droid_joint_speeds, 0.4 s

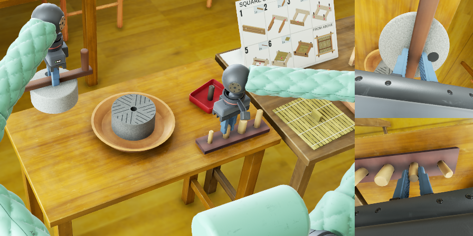R joints -39 110 40 122 102 -81 43, 621 -434 854, 0 0 -100, 0 100 0, 18. L joints 108 18 -92 69 104 -99 -45, 920 11 1028, 0 0 -100, 99 -12 0, 24. Torso joints 449. Camera -312 531 2189, 55 -45 -70, -57 -82 8

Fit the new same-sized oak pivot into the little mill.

[0.04, 0.01, 0.02, -0.01, 0.04, -0.04, 0.00, 1.00, 0.00, 0.00, 0.00, 0.00, 0.00, 0.00, 0.00, 1.00, 0.000]
